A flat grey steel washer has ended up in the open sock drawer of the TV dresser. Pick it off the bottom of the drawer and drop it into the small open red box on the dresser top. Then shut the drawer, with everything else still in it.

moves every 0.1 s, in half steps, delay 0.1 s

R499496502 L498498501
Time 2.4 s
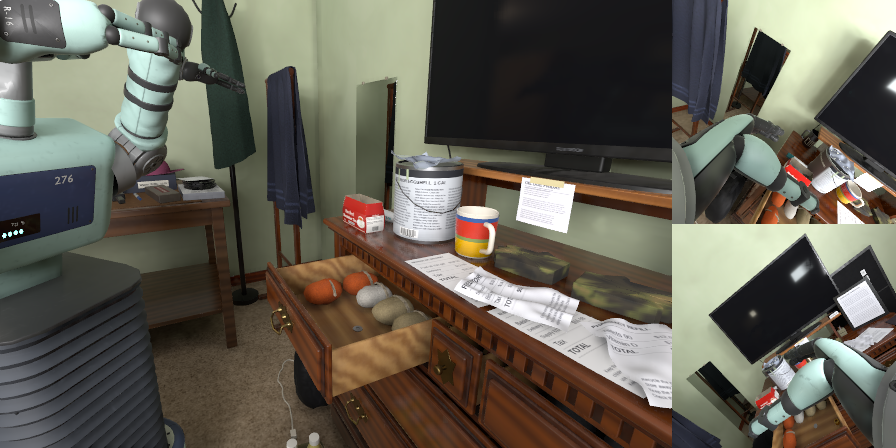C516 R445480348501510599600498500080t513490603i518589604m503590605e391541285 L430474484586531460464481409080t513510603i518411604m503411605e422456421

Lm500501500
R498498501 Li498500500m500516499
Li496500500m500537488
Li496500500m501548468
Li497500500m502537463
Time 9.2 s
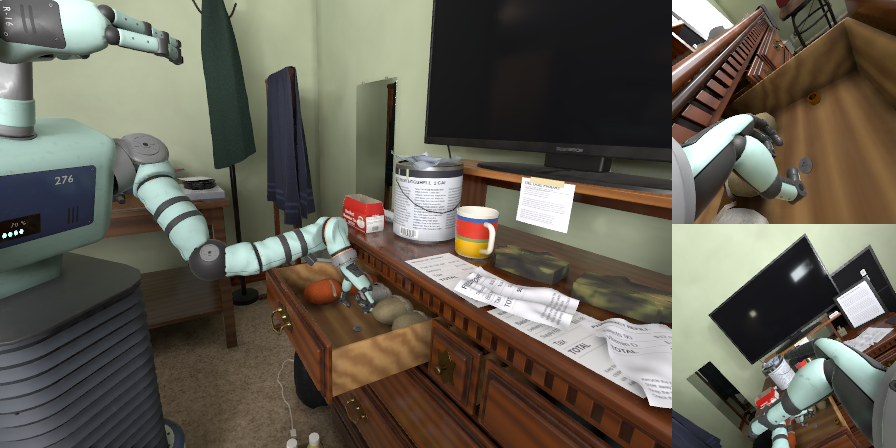C516 R445481348501510599600499500080t513490603i518589604m503590605e390541285 L511608432496600494420500560021t514484591i514437591m505464562e430570422

L500510500
L502524499499498502500e501510516
L502532499497498503500e497516526
L502534499496498501500e497514526
R497496503 L500530500496498501500e498510521
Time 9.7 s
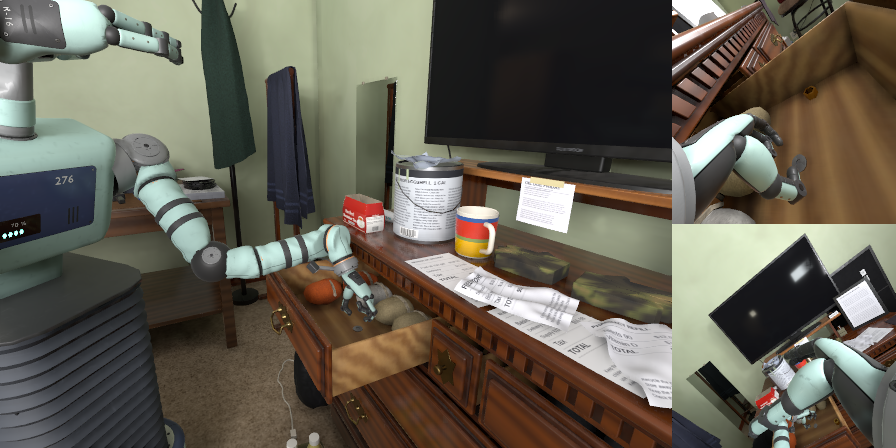C516 R446480348501510599600499500080t513490603i518589604m503590605e391541285 L512614431494600493420499559021t514484591i514437591m505464562e429572425

L500524500e501508516
L498520501498498501500
L496514501
L491506505
L488500510e491510511
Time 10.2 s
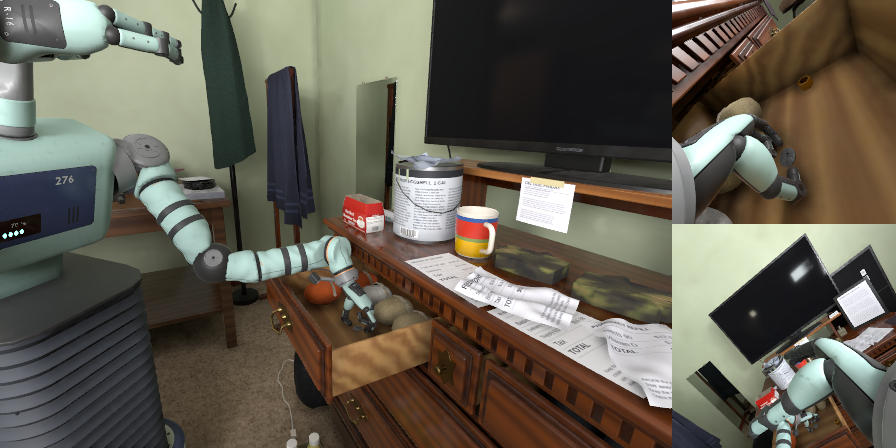C516 R445480348501510599600499500080t513490603i518589604m503590605e391541285 L512621431493599491419500558021t514484591i514437591m505464562e428574428

L485498513e488516516
L484498511e489514512
L489498505e493506506
Lt499500500
hold
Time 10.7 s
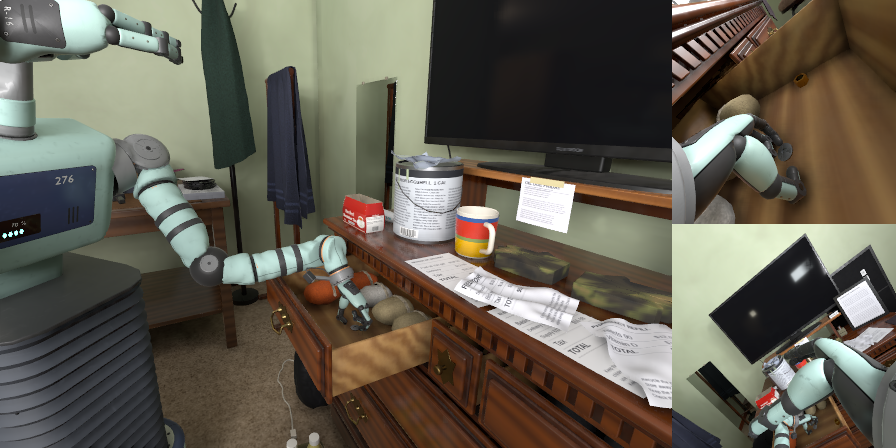C516 R445480348501510599600499500080t513490603i518589604m503590605e391541285 L509621433493599491419500558020t514484591i514437591m505464562e425578430

Lt499501500
L499498502500498500500t500497500i500502500
L502500499500486500500t501495500i500505500e495502497
L503502497500476500500e490506493
L501502498500484500500i501504501
Li500504501
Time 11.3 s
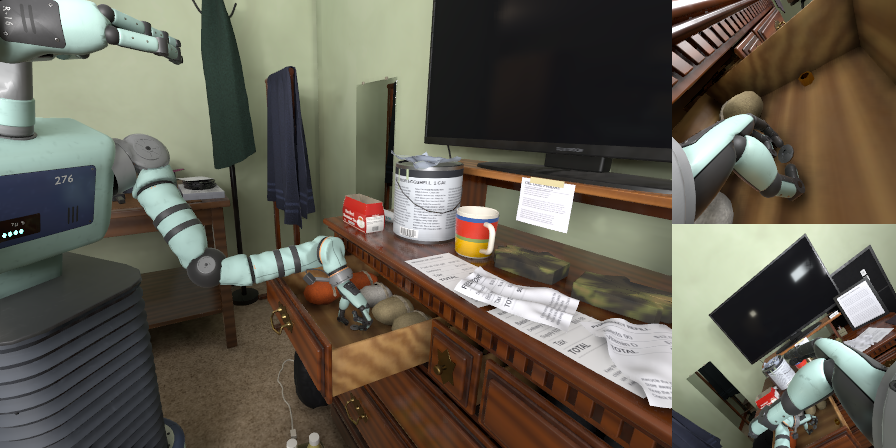C516 R445480348501510599600499500080t513490603i518589604m503590605e390541285 L509621433494599491413500550015t514480590i514441591m505464562e424579430

L500502500500498500500i500504501
Lt500498500i500504500
Lt500497500i500504500
Lt500496501i500504501
Li500504501
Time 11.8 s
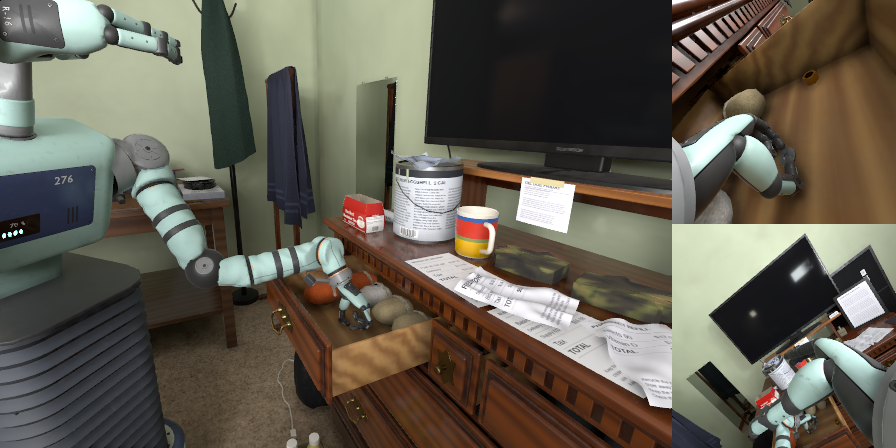C516 R445480348501510599600499500080t513490603i518589604m503590605e391541285 L510621433495599490412500548010t514478590i515446591m505464562e424579429

Lt500499500i500501500
Lt500496498i501504498m500500498
Lt500494497i501506496m500500497
Li501507497
Lt500493498i501508497m500500497
L498500501
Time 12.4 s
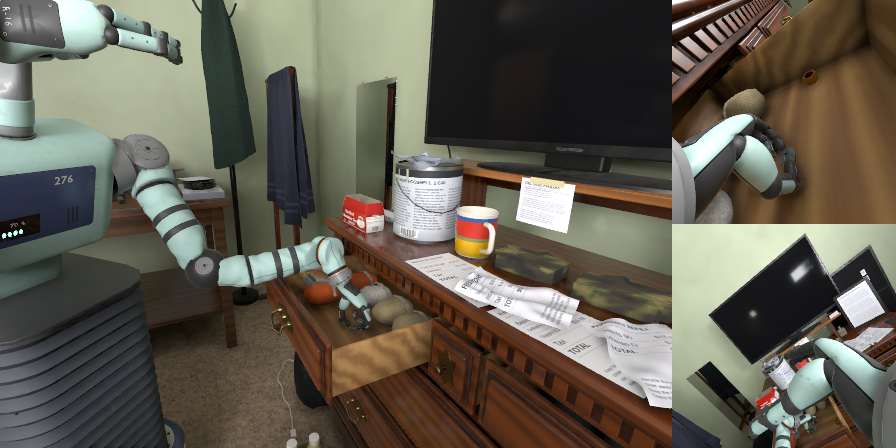C516 R445480348501510599600499500080t513490603i518589604m503590605e391541285 L510621433495599491412500548009t514477590i515446591m505464560e424579429

L498494501m500500497e500502506
L498486501e499504511
L498480501e499502513
L498476501t501492497m500500497e501502512
L498470501
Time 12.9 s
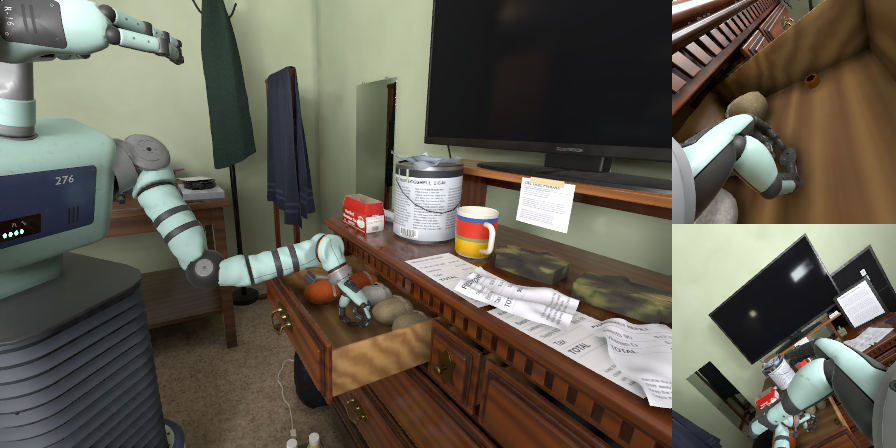C516 R445480348501510599600499500080t513490603i518589604m503590605e391541285 L510618433494599491412500548009t514477591i515446591m505464556e423580431

L499468502
L498478501
L500490500t500492496m500499499
hold
hold
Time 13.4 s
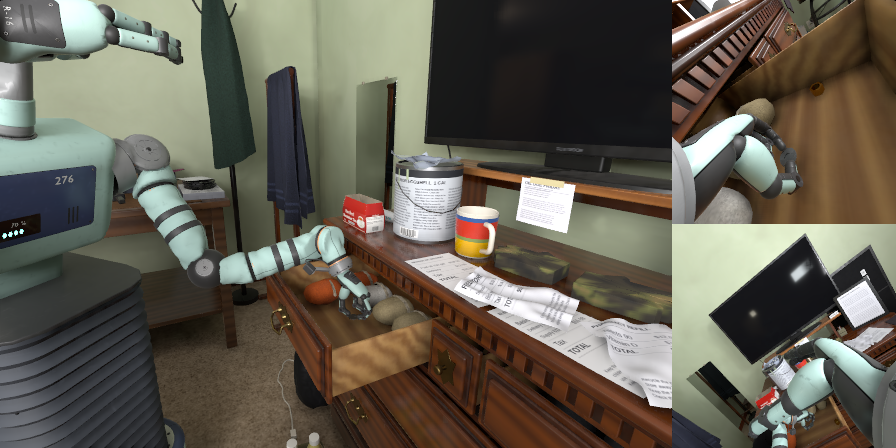C516 R445480348501510599600499500080t513490603i518589604m503590605e391541285 L510614433494599491412500548009t515477591i515447591m505463553e423580431

L490464503507504494500e494506508
L482430503514508490500e488510510
L479410506517508487500e492510517
L479400506518510484500e501508525
L479396508520512484500e510502528
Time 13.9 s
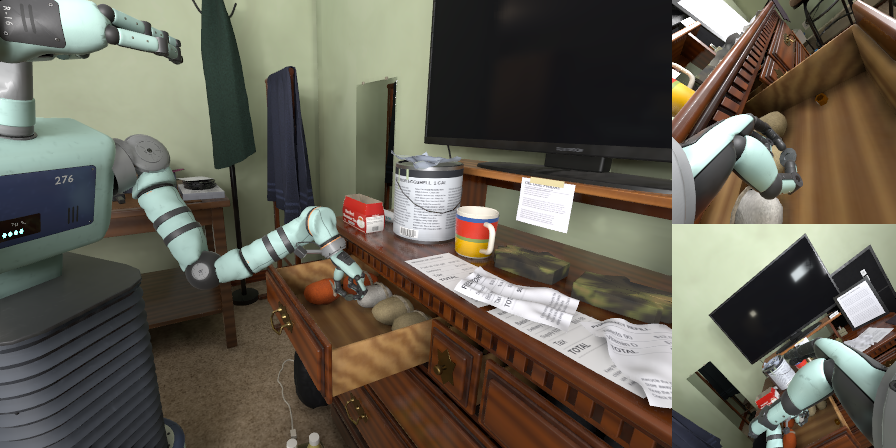C516 R445480348501510599600499500080t513490603i518589604m503590605e390541285 L507598434503600501415502552009t515477591i515446592m505463553e421582434

L482394511521512486500e522494531
L487392512521510486500e531486537
L489392513520510484500e540480545
L492394521522512483500e545474541
L496398530524512483500
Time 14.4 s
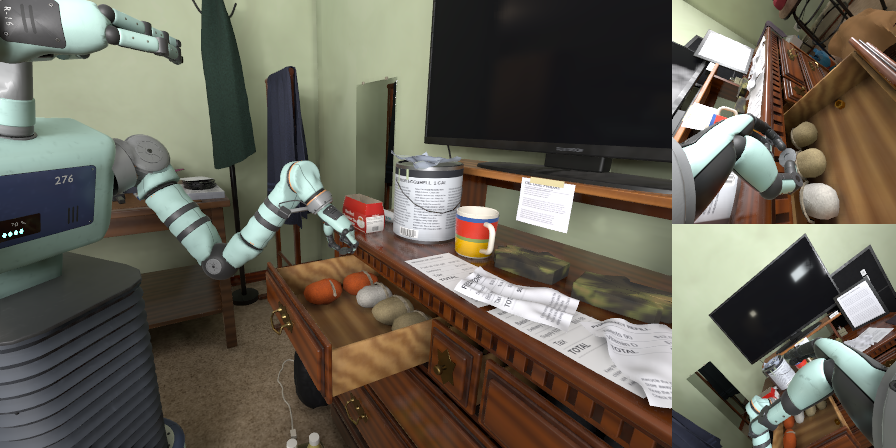C516 R445480348501510599600499500080t513490603i518589604m503590605e390541285 L503569437520596520421504562009t515477591i515446592m505463553e427580444

L502406543526512482500
L508420556528512481500
L514436571527512480500
L519450580527512480500e512482542
L525464586530510481500e505488538
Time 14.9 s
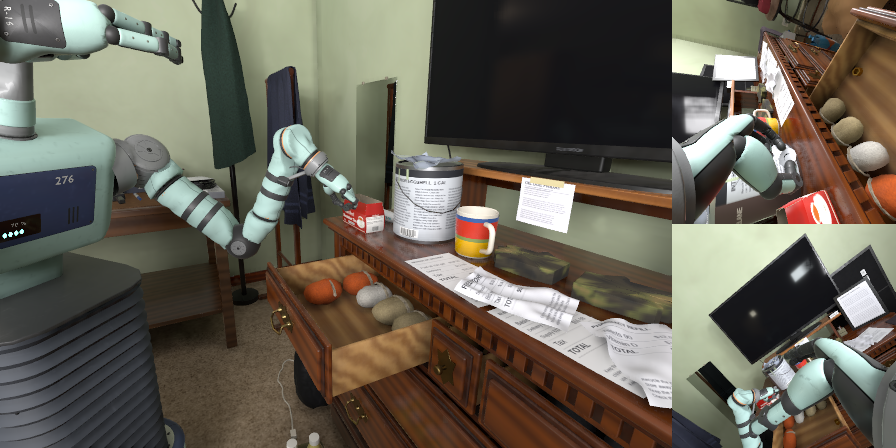C516 R445480348501510599600499500080t513490603i518589604m503590605e391541285 L506549451539584538429501570009t515477591i515446592m505463553e437572457

L529474594530510481500e500494523
L530478596529510479500e502500493
L527484592527508480500e505500467
L521504573521506486500e502504462
L515520552514504490500e498508463
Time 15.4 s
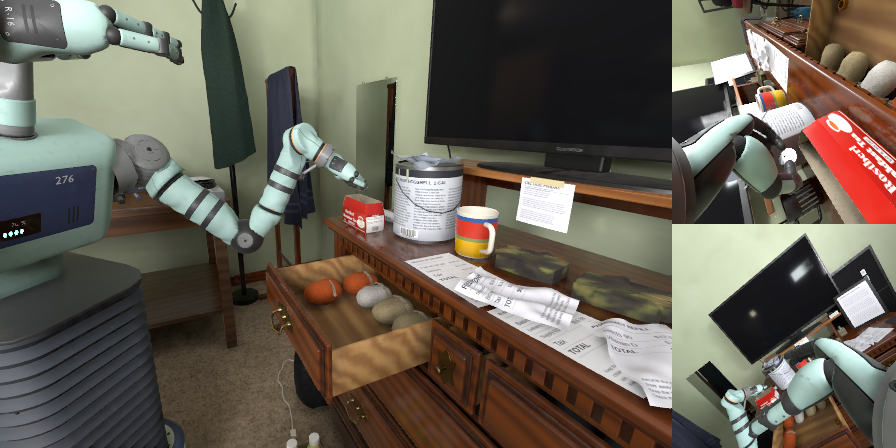C516 R445480348501510599600499500080t513490603i518589604m503590605e390541285 L516541479558561554436493577009t515477591i515446592m505463553e438570461

L508522535510502493500e498508463
L505520524507502496500e497506476
L501510512
hold
L498498499500498500500
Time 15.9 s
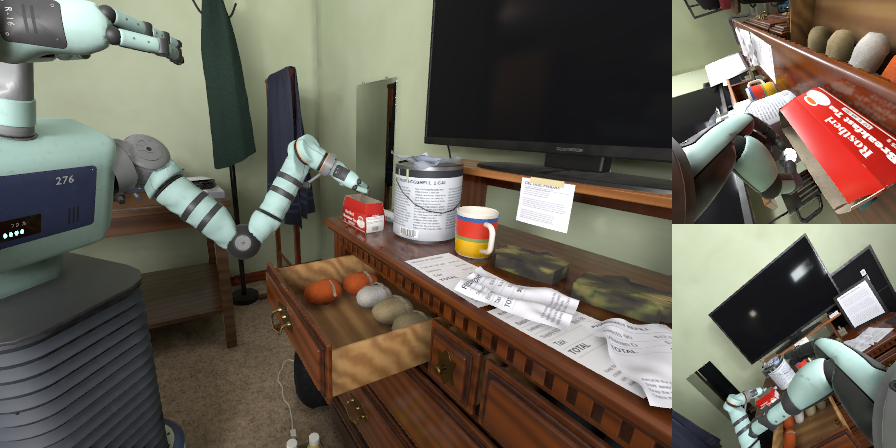C516 R445480348501510599600499500080t513490603i518589604m503590605e391541285 L518546486562554556438491578009t515477591i515446592m505463553e438572456

hold
Lt500494497i501506497
L498496501t500498499i500502499
L498494501t500501500i500499500
Lt500502500
L498494501t500503500i500498500
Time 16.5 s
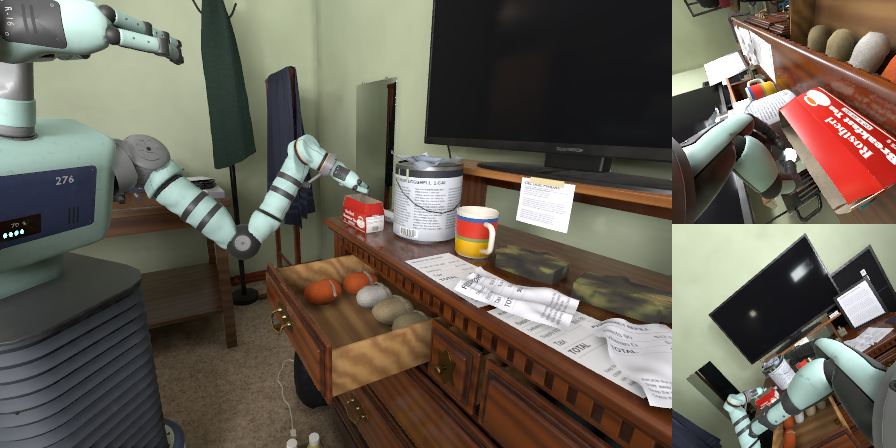C516 R445480348501510599600499500080t513490603i518589604m503590605e391541285 L518546486562554557437491577009t515477591i515446592m505463553e438571455

Lt499505501i499494500m500501503
Lt499503500m500500505
Lm500501506
Lm500500505
L495494497m500500504
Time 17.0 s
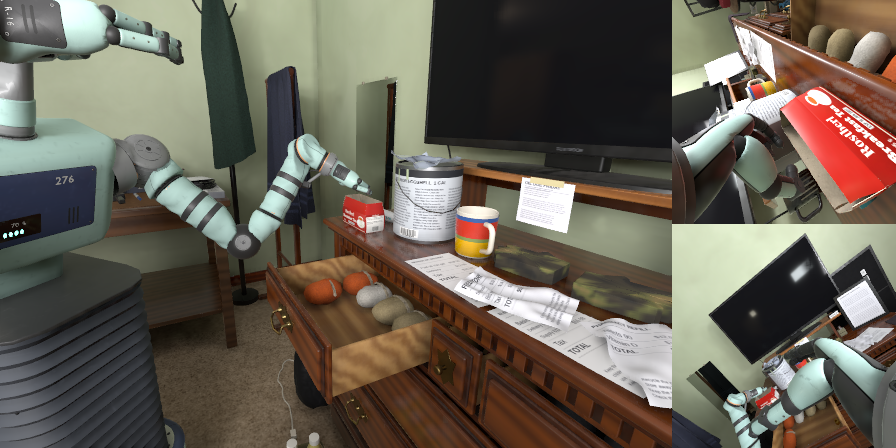C516 R445480348501510599600499500080t513490603i518589604m503590605e391541285 L518546486562554557437491577017t514481591i514440592m505463557e438571455

L489484482503504503500m500500503
L479476464508508506500
L466472441511512509500
L459476422514516513500
L455498415516518512500e484512517
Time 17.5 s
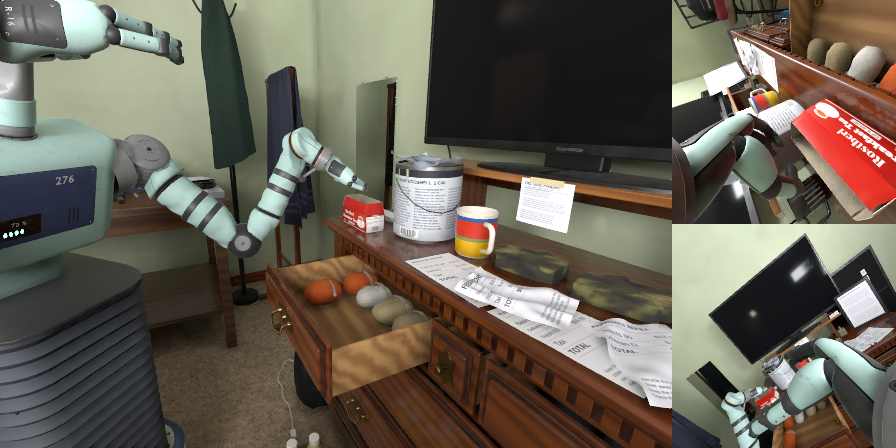C516 R445480349501510599600499500080t513490603i518589604m503590605e391541285 L514542478563554556442484580017t513481591i514440592m505464562e438571457

L455522415513518511500e473524508
L455536415513518511500
L455540415513520511500
L455538415513520511500
L454538413513518511500e477518494
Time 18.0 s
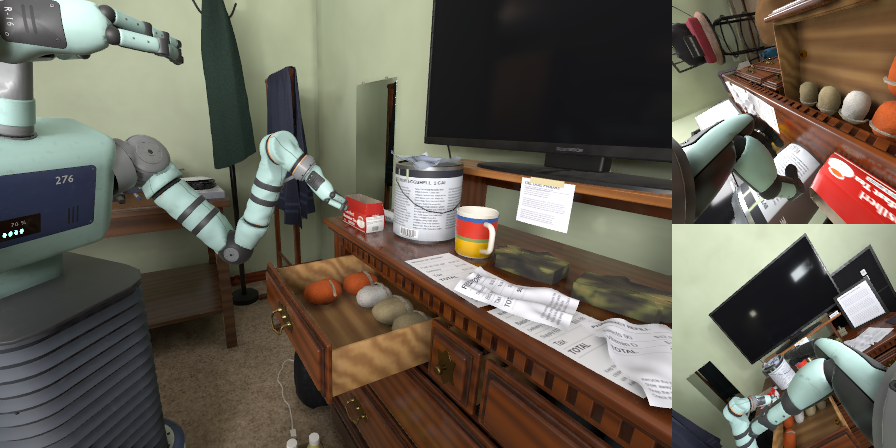C516 R445480348501510599600499500080t513490603i518589604m503590605e390541285 L503547457566552554456468584017t513481591i514440592m505464562e431578459

L455538415513518511500e482514495
L455538417512518511500e485512490
L455538415512518511500
L455538415513518511500
L455538415513518511500
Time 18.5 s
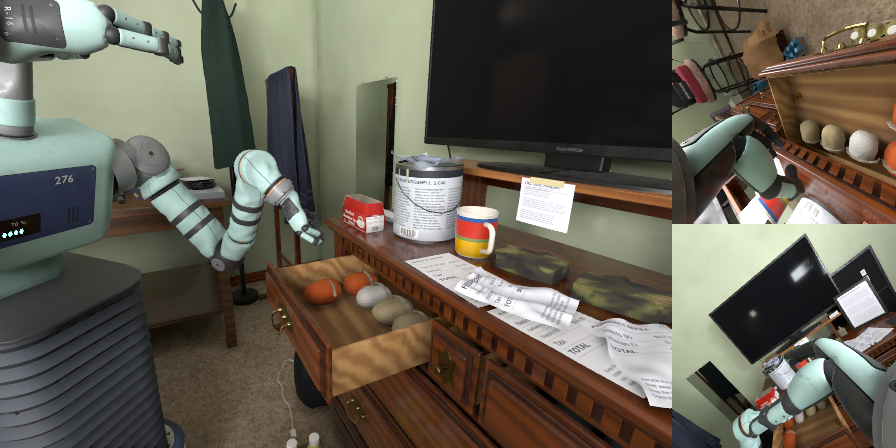C516 R445480348501510599600499500080t513490603i518589604m503590605e390541285 L491558433570551550474453585017t513481591i514440592m505464562e425582457

L455538415513518511500e498502478
L455538417513518511500e499502475
L456542419514518513500e494504466
L458552427515520515500e488508464
L463564438517518516500e478512467
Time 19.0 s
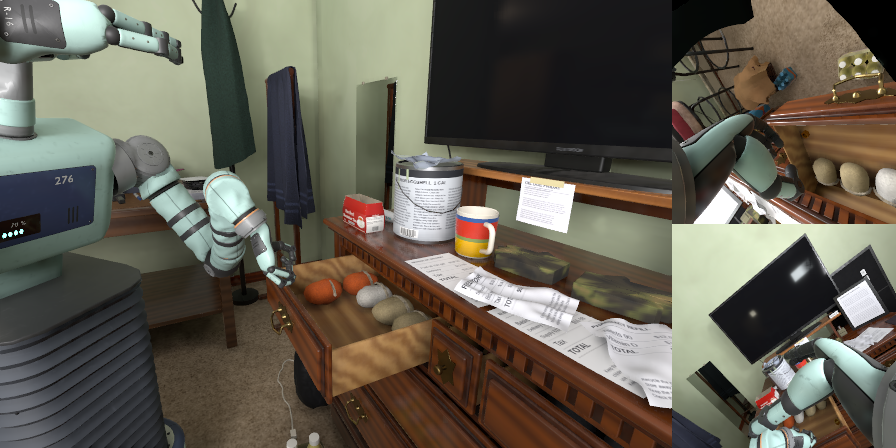C516 R445480348501510599600499500080t513490603i518589604m503590605e390541285 L478571407573551545495438579017t513481591i514440592m505464562e424583451

L468576455520516519500e471514473
L474584468521516521500e480510487
L480588483520514519500e485510498
L486590494522512519500e483510499
L492588500521512521500e494504500
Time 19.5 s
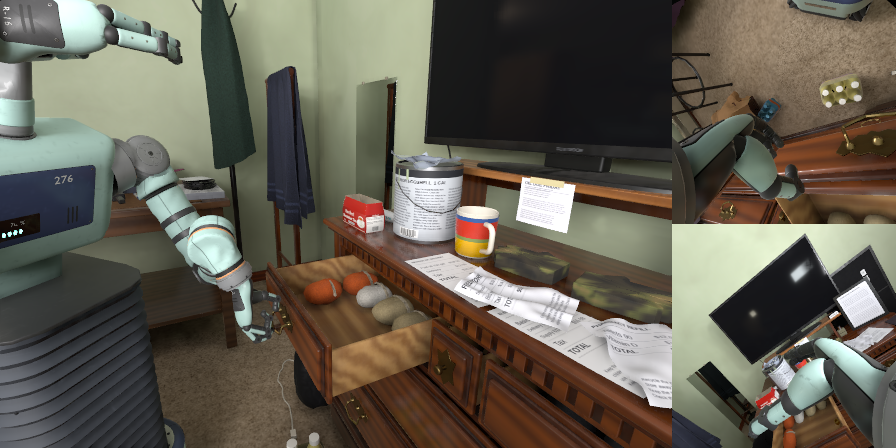C516 R445480348501510599600499500080t513490603i518589604m503590605e390541285 L470594395571555545517425564017t513481591i514440592m505464562e419585447

L499582504518510520500e495502497
L516554512512508511500e496502495
L530526518506504507500
L538508522
L540498522
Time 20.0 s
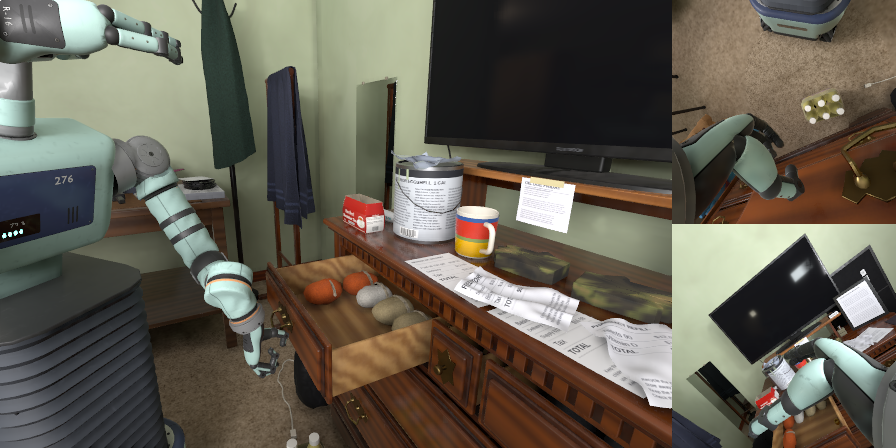C516 R445480348501510599600499499080t513490603i518589604m503590605e391541285 L473613397567557549533419549017t513481591i514440592m505464562e419586446

L544496523
L554496528
L561496532
L564496535
L566496535t499501500
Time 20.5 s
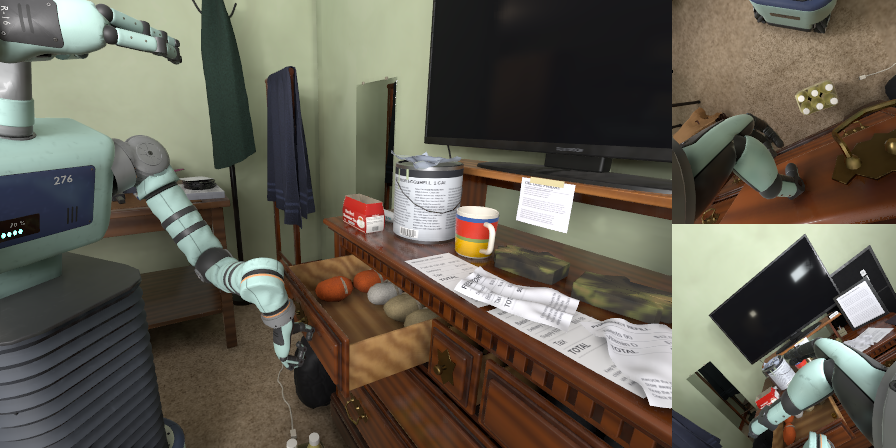C516 R445480348501510599600499499080t513490603i518589604m503590605e390541285 L486613403566557549533419549016t514481591i514440592m505464562e422584446

L566496535
L564496535e520484482
L564496535t499502500e521482477
L564498534t499502500
L564496534
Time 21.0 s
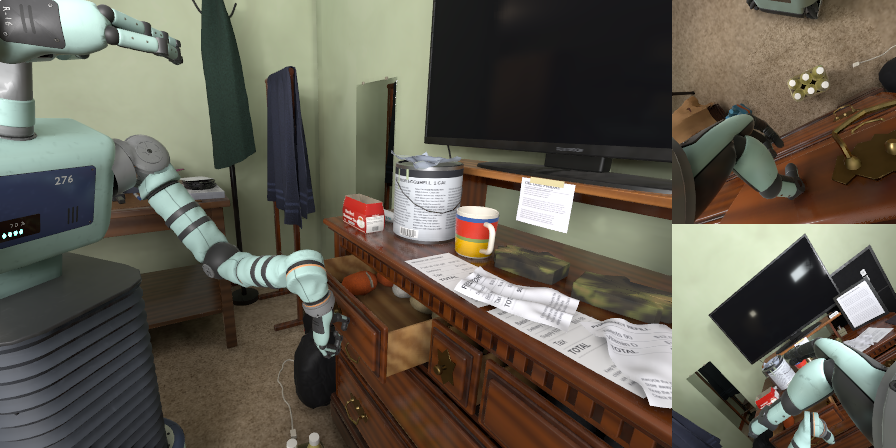C516 R445480348501510599600499499080t513490603i518589604m503590605e391541285 L505613413566557549533419549016t514480590i514440592m505464562e428579443

L561496532e531466478
L557496531e529464471
L545496525e527466478
L534496517
L527496515
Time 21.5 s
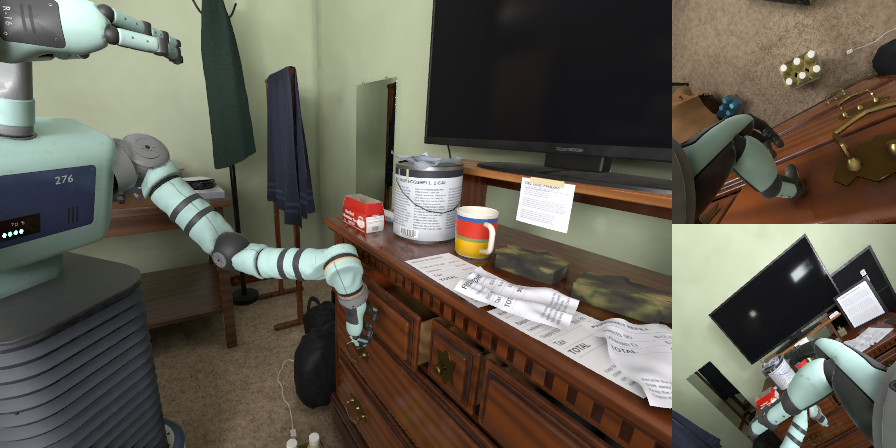C516 R445480348501510599600499499080t513490603i518589604m503590605e390541285 L522613421566557549533419549017t514481590i514440592m505464562e436571438

L522496512t498501501
L518496511e517476487
L513494511500502500500e513480486
L513498511
hold
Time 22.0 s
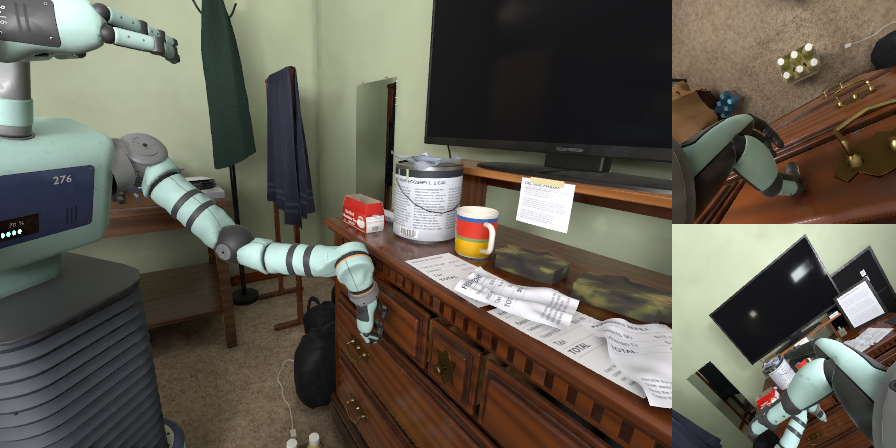C516 R445480348501510599600498499080t513490603i518589604m503590605e390541285 L527613423567556549532419549015t516479590i514440592m505464562e440566436

Lt494505501
R503498503 Lt493505500
L505500511t492508500i500498500
R501498504 L493500504t493515500i499492499
L476498495t490522503i499487504
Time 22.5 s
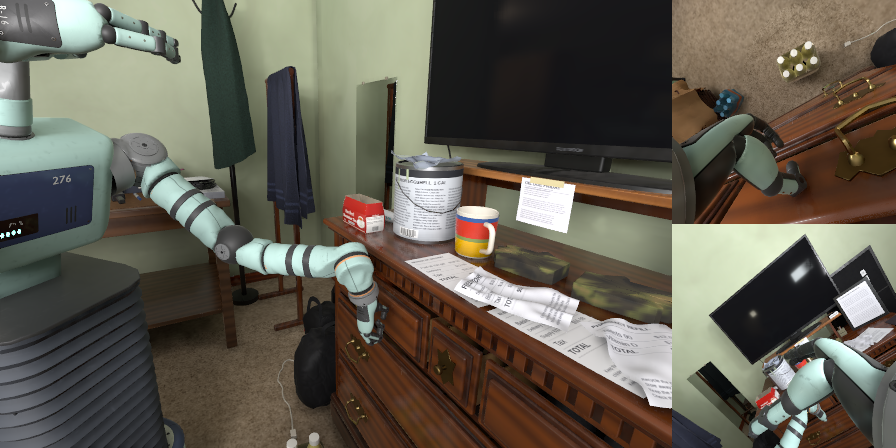C516 R445480348501510599600498500080t513490603i518589604m503590605e391541285 L527613422567555549531419549015t516480590i514440592m505464562e439567436

L451490481t491528507i499483511
L431482470t497520511i499482513
R494496502 L428466469t503513508i500487508
L433458469t506503505i501494502
L443460475i501497499e483516507
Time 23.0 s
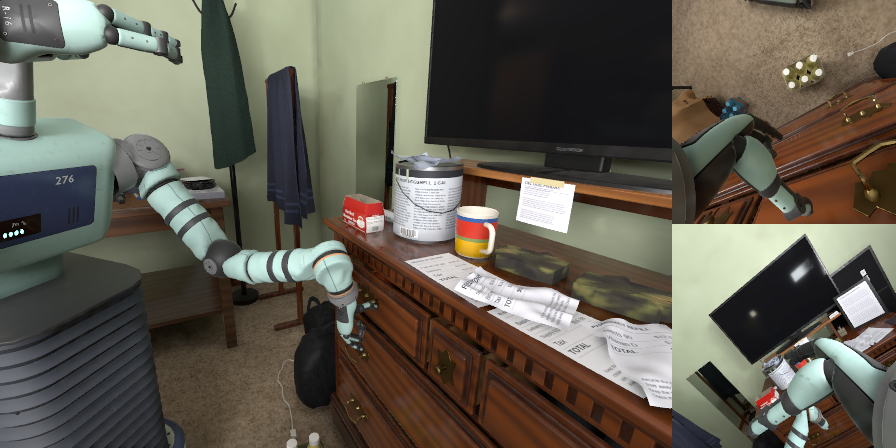C516 R445480348501510599600498500080t513490603i518589604m503590605e390541285 L514609417567556548533419549059t508511602i512414605m505464562e430576437

L452464478t503499501e495508510
L464470483e502500514
L472476489e509496518
L482486495e507496510
Le504498501
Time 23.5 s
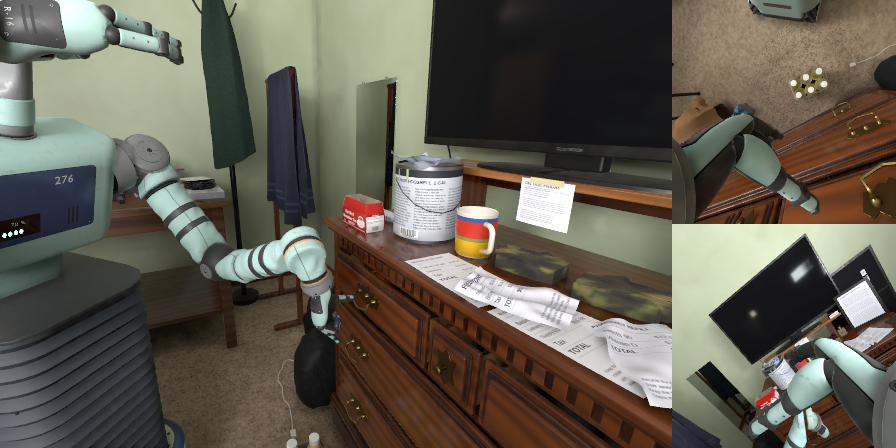C516 R445480348501510599600499500080t513490603i518589604m503590605e390541285 L502601411567556548533419549059t513511603i513415605m505464562e428579441

R498496501 L498496501
hold
hold
hold
hold
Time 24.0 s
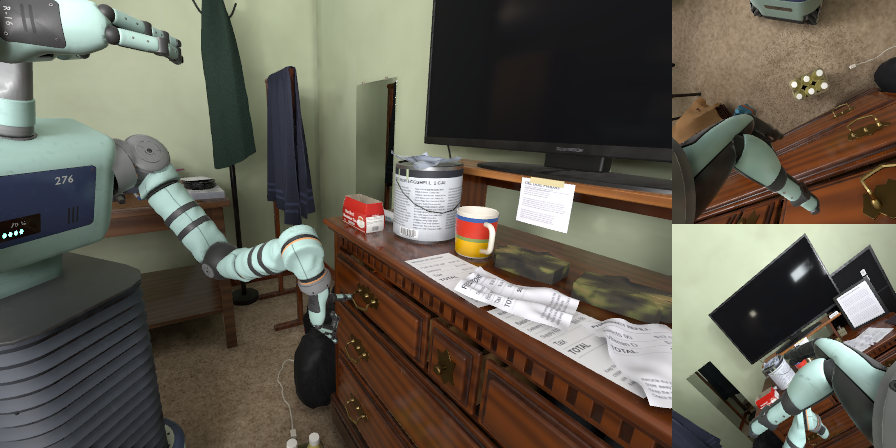C516 R445480348501510599600499500080t513490603i518589604m503590605e390541285 L502601411567557548533419549059t513511603i513415605m505464562e428579441

hold
hold
hold
hold
hold
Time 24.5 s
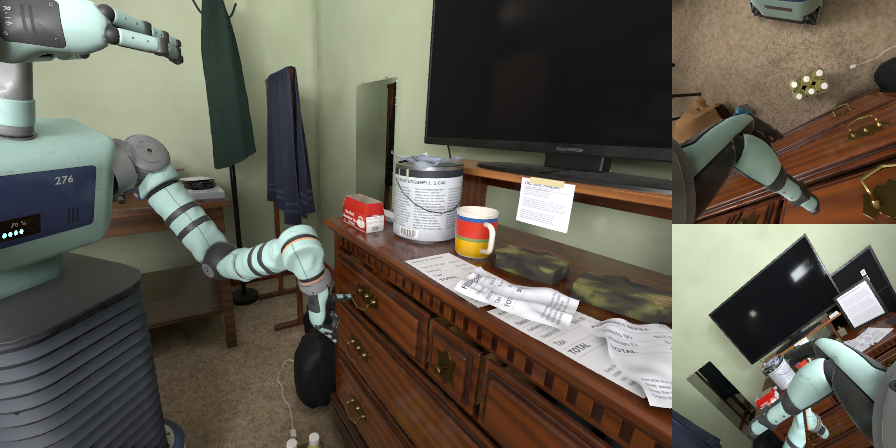C516 R445480348501510599600499500080t513490603i518589604m503590605e390541285 L502601411567557548533419549059t513511603i513415605m505464562e428579441

done
